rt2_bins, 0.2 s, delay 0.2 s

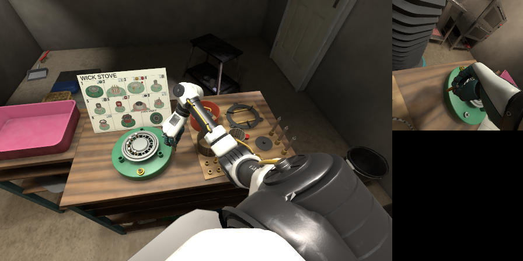R 443 -249 144, 2 9 -100, -16 98 8, 0, tips 15 40 124, 24 53 125, 6 55 125, -10 42 56, -22 42 51. Base. Head -39 52. Camera 51 -51 775, 48 -39 -79, -62 -78 0

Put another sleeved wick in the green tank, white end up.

0 146 162 131 124 131 132 255 128 128 128 128 128 128 128 128 128 128 128 128 128 128 128 128 128 128 128 128
